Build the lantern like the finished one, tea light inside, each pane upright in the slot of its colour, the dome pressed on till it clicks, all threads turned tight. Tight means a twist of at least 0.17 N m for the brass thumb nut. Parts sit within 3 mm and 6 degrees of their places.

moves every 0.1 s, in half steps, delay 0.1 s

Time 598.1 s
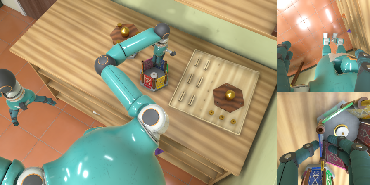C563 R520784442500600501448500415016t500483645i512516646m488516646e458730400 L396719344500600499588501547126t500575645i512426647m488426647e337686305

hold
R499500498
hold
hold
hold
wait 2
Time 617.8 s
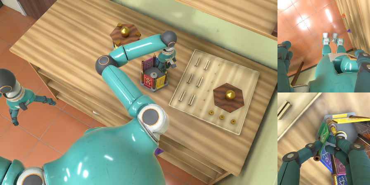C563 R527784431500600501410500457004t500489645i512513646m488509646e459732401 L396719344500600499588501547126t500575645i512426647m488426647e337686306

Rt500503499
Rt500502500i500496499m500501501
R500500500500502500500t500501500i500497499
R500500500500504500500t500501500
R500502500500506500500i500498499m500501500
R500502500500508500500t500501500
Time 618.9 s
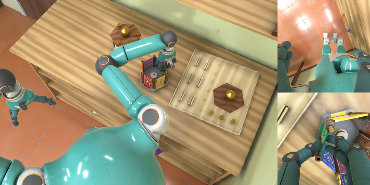C563 R527784431500600501405500468006t500488644i512512646m488510646e459732401 L396719344500600499588501547126t500575645i512426647m488426647e337686306

R502500499500508500500t500505499i500496499m500498499
R500500500500510500500t500504499
R500500500500510500500t500502499
Rt500501500i500497499
Ri500498499m500500501
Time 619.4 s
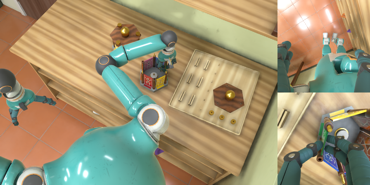C563 R528784431500600501403500475002t500490645i512511646m488509645e459732401 L396719344500600499588501547126t500575645i512426647m488426647e337686306

Rt500501500m500501501
Rt500500499i500499500
Rt500499500
R500500500500504500500
R501500502500508500500
R501500502500508500500
R500500500500508500500
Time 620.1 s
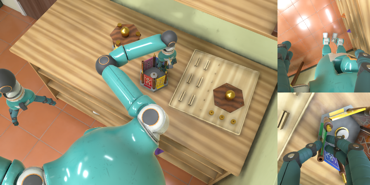C563 R528784431500600501402500479004t500489645i512511647m488509646e459732401 L396719344500600499588501547126t500575645i512426647m488426647e337686306

R500500500500510500500t500499500m500502500
R500500500500510500500
R502500499500510500500
R502500499500510500500t500499500i500501500m500502500
R500500500500508500500
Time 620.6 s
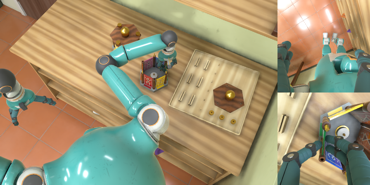C563 R528784431500600501401500489006t500488645i512511646m488511646e459732401 L396719344500600499588501547126t500575645i512426647m488426647e337686306

R500500500500506500500
Ri500501500
hold
R500498500
R498494501
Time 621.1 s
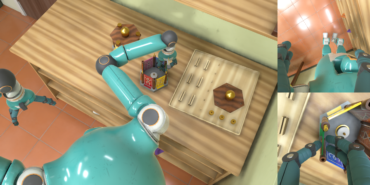C563 R528784431500600501400500491007t500487645i512512646m488512646e459732401 L396719344500600499588501547126t500575645i512426647m488426647e337686306

R498488501
R497478499
R497468499500504500500
R498468497500520500500
R496468489500538500500
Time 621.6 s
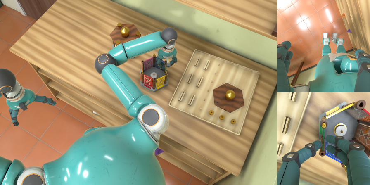C563 R527777431500600501400500497008t500487645i512512646m488512646e459728401 L396719344500600499588501547126t500575645i512426647m488426647e337686306

R489464477500560500500
R482464464500574500500
R478478455500578500500
R479498452498578501500
R481520455498580501500
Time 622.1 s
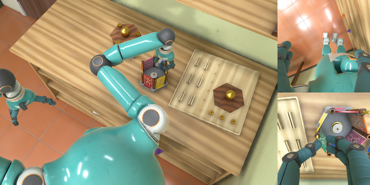C563 R522772420500600501424500565008t500487645i512512646m488512646e453726396 L396719344500600499588501547126t500575645i512426647m488426647e337686306

R483536463498574501500
R489536477500556500500
R496530489500536500500
R499530498
R500530500
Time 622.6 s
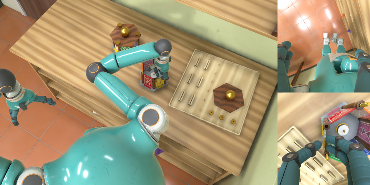C563 R520780415500600500452500588008t500487645i512512646m488512646e450733393 L396719344500600499588501547126t500575645i512426647m488426647e337686306

R499524503500500500500
R499516503
R499510503
R499506503
R498502504
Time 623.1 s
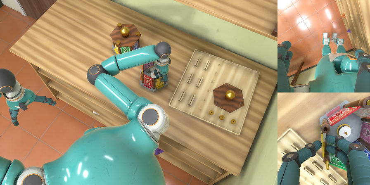C563 R520784416500600500453500588008t500487645i512512646m488512646e450736392 L396719344500600499588501547126t500575645i512426647m488426647e337686306

hold
hold
R499500503
R498500504
hold
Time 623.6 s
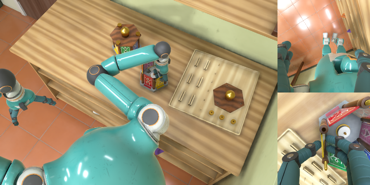C563 R520784417500600500452500588008t500487645i512512646m488512646e449736392 L396719344500600499588501547126t500575645i512426647m488426647e337686306

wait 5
R499500503
hold
hold
hold
hold
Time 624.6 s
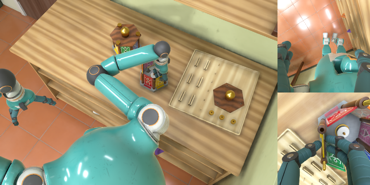C563 R519784417500600500452500588008t500487645i512512646m488512646e449736392 L396719344500600499588501547126t500575645i512426647m488426647e337686306

hold
hold
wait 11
R498500501
hold
hold
